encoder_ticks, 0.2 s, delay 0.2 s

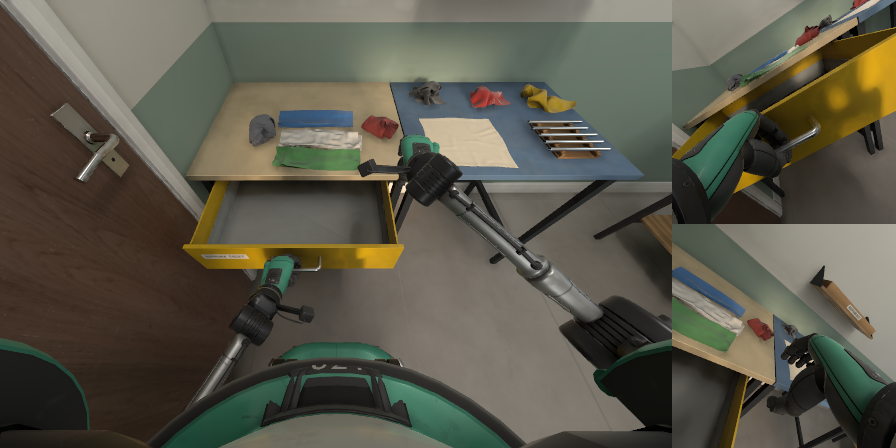R joints 29 37 -39 121 -7 -76 59, 545 -161 917, 42 -7 -91, 89 -15 42, 62, tips 14 8 124, 21 85 125, 4 86 126, -12 86 122, -28 88 109. L joints -27 15 -19 116 -28 -24 46, 365 111 695, 35 -18 -92, -93 0 -36, 0, tips 16 -44 121, 20 -56 124, 4 -53 123, -12 -52 121, -27 -60 109. Torso joints 257. Base. Head 0 50. Camera 124 0 1298, 55 0 -83, 0 -100 0
2380,2474,1600,3428,1968,1181,2719,62,14,8,124,21,85,125,4,86,126,-12,86,122,-28,88,109,1741,2219,1833,3364,1731,1771,2568,0,16,-44,121,20,-56,124,4,-53,123,-12,-52,121,-27,-60,109,257,0,0,2048,2049,2616

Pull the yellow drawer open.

2379,2474,1600,3429,1968,1180,2720,62,15,8,124,21,86,125,4,86,126,-12,86,122,-27,87,109,1712,2212,1839,3380,1716,1779,2570,0,18,-64,112,20,-42,118,5,-51,121,-12,-50,120,-26,-56,109,257,0,0,2048,2049,2617
